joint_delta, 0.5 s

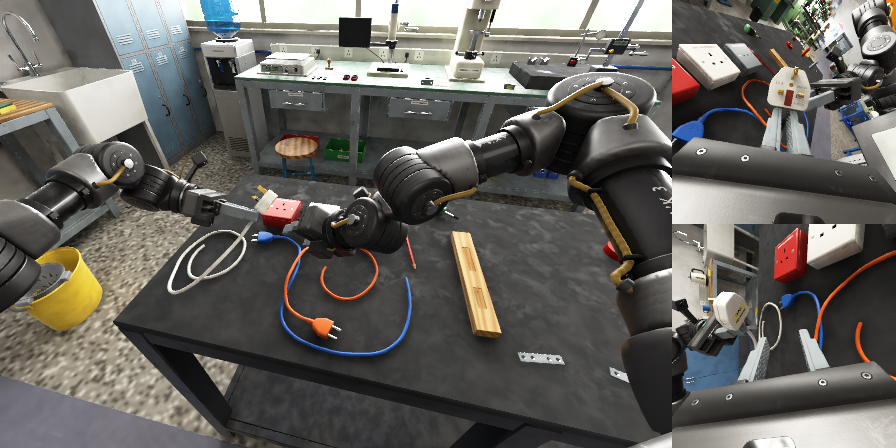R joints 105 28 -109 126 -39 -41 15, 556 -41 127, 65 49 -57, -6 -72 -69, 42. L joints 84 19 -76 50 -68 58 -120, 621 46 145, -26 -92 -29, -85 8 52, 9. Torso joints 626. Base. Head -13 40. Camera 133 -19 513, 74 -17 -65, -23 -97 0

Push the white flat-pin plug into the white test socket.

R327624584462855563078511 L327534814641533342722491 B500500500
